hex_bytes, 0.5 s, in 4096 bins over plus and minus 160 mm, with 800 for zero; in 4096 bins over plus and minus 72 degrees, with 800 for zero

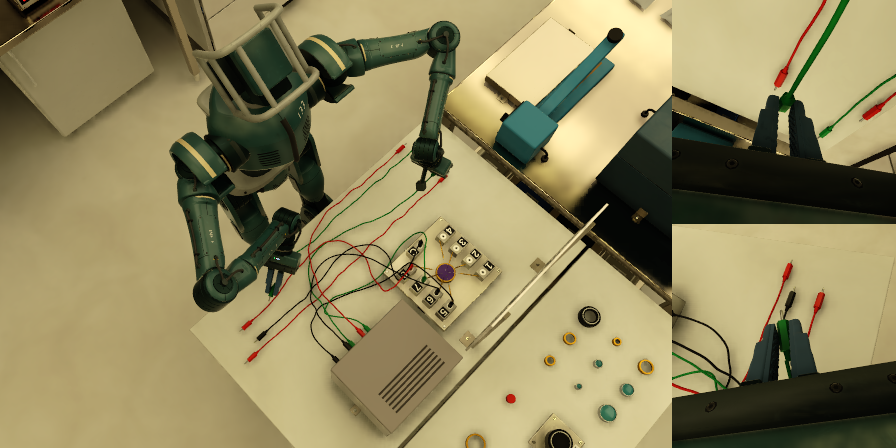R -186 1648 456, -22 67 -71, -95 0 30, 12. L 288 1663 827, 27 95 18, -82 13 56, 12. Base. Camera 1783, -1 93 37, 100 1 0

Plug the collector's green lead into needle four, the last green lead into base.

6F62126B7AC07FD591FFDA325C86647E5AFF69FFFF800800800
